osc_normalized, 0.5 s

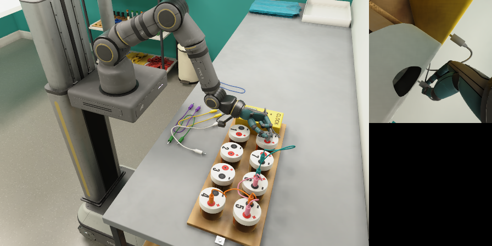R 632 -15 98, 68 -68 -28, 70 71 0, 1, tips 12 29 104, 14 48 106, 6 37 53. Base. Camera 658 -774 730, -30 71 -63, 92 38 -1

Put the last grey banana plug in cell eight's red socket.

[0.002, -0.001, -0.002, 0.000, 0.000, 0.000, 0.62, -0.010, -0.184, 0.052, -0.031, 0.208, 0.060, -0.006, -0.004, 0.038, 0.000, 0.000, 0.000]
